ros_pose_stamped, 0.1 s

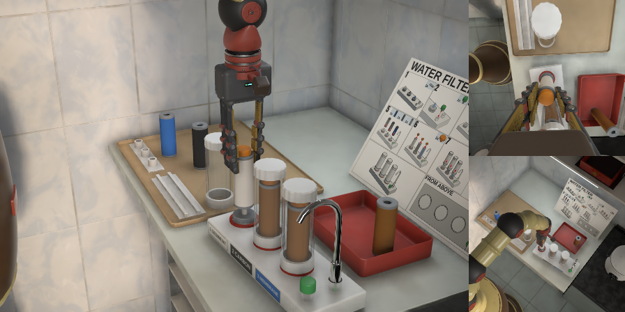R 608 70 973, 0 0 -100, 99 16 0, 35. Base. Camera 329 -956 1471, 22 88 -42, 97 -25 -1
pose: {position: {x: 0.6077, y: 0.0703, z: 0.9727}, orientation: {x: -0.650, y: -0.760, z: -0.001, w: 0.001}}
gripper: {position: 0.0354}
base: {forward: 0.0000, left: 0.0000, turn_left: 0.000}

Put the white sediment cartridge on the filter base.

pose: {position: {x: 0.6076, y: 0.0703, z: 0.9599}, orientation: {x: -0.650, y: -0.760, z: -0.002, w: 0.000}}
gripper: {position: 0.0012}
base: {forward: 0.0000, left: 0.0001, turn_left: 0.000}
